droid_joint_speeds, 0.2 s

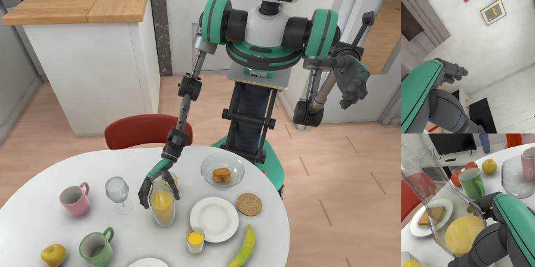R joints 37 12 -20 76 -11 -40 101, 732 -176 805, 67 50 -55, 60 -80 0, 87, tips 15 -4 125, 21 97 125, 4 99 125, -12 99 122, -28 101 104. L joints 44 2 5 130 14 -71 92, 569 192 1251, 70 -70 15, -71 -70 5, 96, tips 15 12 123, 21 -106 124, 4 -106 125, -13 -107 122, -28 -104 102. Torso joints 209. Camera 1109 88 1546, -67 -23 -70, -33 94 0

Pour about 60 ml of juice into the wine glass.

[0.02, -0.02, 0.00, -0.05, -0.02, 0.02, 0.01, 0.17, 0.000, 0.009, 0.003, 0.000, -0.019, 0.000, 0.000, -0.015, 0.000, 0.000, -0.015, 0.000, 0.000, -0.007, 0.001, 0.00, 0.00, 0.00, 0.00, 0.00, 0.00, 0.00, 0.00, 0.000, 0.000, 0.000, 0.000, 0.000, 0.000, 0.000, 0.000, 0.000, 0.000, 0.000, 0.000, 0.000, 0.000, 0.000, 0.000]
